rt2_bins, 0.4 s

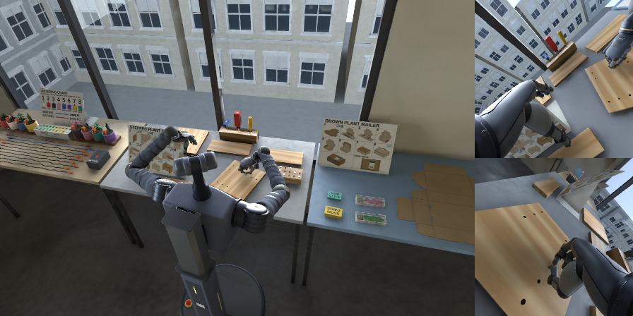R 583 42 824, 0 5 -100, -12 99 5, 0, tips 17 38 105, 19 56 107, 7 45 63, -10 43 56, -22 42 51. L 441 314 1069, 0 0 -100, -100 0 0, 96, tips 15 12 123, 21 -106 124, 4 -106 125, -13 -107 122, -28 -104 102. Base. Camera -671 -555 2225, 66 34 -67, 39 -92 -8

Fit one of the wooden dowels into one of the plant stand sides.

0 131 128 142 130 126 127 253 128 128 128 128 128 128 128 128 128 128 128 128 128 128 128 128 128 128 128 128 128 0 128 128 128 128 128 128 128 128 128 128 128 128 128 128 128 128 128 128
